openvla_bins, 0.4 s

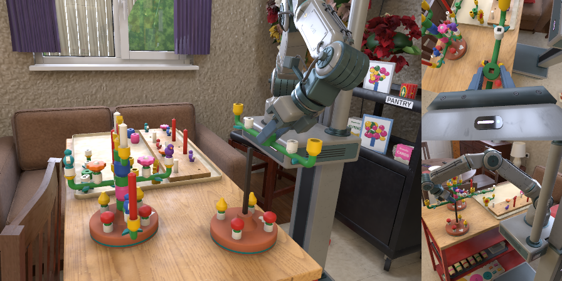R 131 -10 737, -45 54 71, 78 -15 60, 35. Base. Camera 493, 4 -95 -32

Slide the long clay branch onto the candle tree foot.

130 131 127 128 128 128 59 128 128 128
